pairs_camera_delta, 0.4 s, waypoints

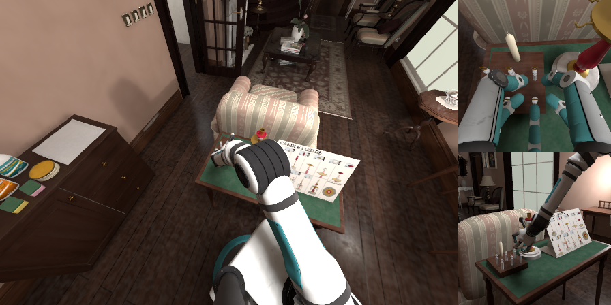R 24 -14 964, 28 -17 95, 32 94 7, 42, tips 0 -30 147, 29 -10 147, 15 22 147, -18 25 146, -25 -8 147. Base. Camera 1705, 0 -56 -83

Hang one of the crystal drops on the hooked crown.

position x=+0 y=+44 z=+65 grip=-1 thumb thumb_x=+0 thumb_y=+0 thumb_z=+0 index index_x=+0 index_y=+0 index_z=+0 middle middle_x=+0 middle_y=+0 middle_z=+0 ring ring_x=+0 ring_y=-1 ring_z=+0 little little_x=-1 little_y=+1 little_z=+0 | base forward=+0 left=+0 turn_left=+0.0
